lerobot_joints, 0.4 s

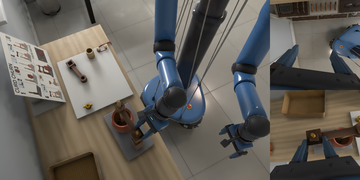R joints -26 29 90 -30 -98 -131, 641 -68 277, 48 -32 -82, -55 -83 0, 43. L joints 10 13 104 2 -111 117, 513 288 181, 10 -2 -99, -79 -60 -7, 94. Torso joints 778. Base. Camera 821 0 1054, -39 -20 -90, -42 91 -2
{"right_j1.pos": -25.6, "right_j2.pos": 28.8, "right_j3.pos": 89.6, "right_j4.pos": -29.9, "right_j5.pos": -97.6, "right_j6.pos": -130.5, "right_grip.pos": 46, "left_j1.pos": 10.5, "left_j2.pos": 12.7, "left_j3.pos": 103.6, "left_j4.pos": 2.1, "left_j5.pos": -110.6, "left_j6.pos": 117.4, "left_grip.pos": 100, "t1.pos": 778.0, "forward.pos": 0.0, "left.pos": 0.0, "turn_left.pos": 0.0}

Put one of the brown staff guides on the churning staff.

{"right_j1.pos": -25.7, "right_j2.pos": 25.9, "right_j3.pos": 83.0, "right_j4.pos": -29.7, "right_j5.pos": -89.4, "right_j6.pos": -125.8, "right_grip.pos": 35, "left_j1.pos": 10.5, "left_j2.pos": 12.7, "left_j3.pos": 103.6, "left_j4.pos": 2.1, "left_j5.pos": -110.6, "left_j6.pos": 117.4, "left_grip.pos": 100, "t1.pos": 778.0, "forward.pos": 0.0, "left.pos": -0.1, "turn_left.pos": 0.0}
